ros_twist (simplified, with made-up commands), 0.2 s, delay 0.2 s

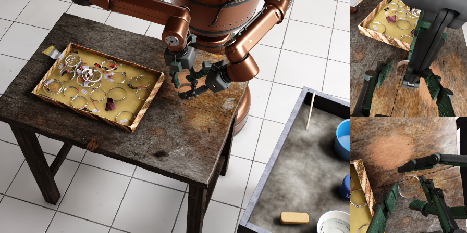R 449 -389 106, 5 14 -99, 73 67 13, 53. L 459 -384 101, -55 -49 -67, -69 73 3, 77. Camera 1446 -956 1459, -53 28 -80, 46 89 0

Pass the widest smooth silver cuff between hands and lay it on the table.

right_twist: {linear: {x: 0.000, y: 0.000, z: 0.000}, angular: {x: 0.00, y: 0.00, z: 0.00}}
right_gripper: {position: 0.048}
left_twist: {linear: {x: 0.000, y: 0.000, z: 0.000}, angular: {x: 0.00, y: 0.00, z: 0.00}}
left_gripper: {position: 0.047}
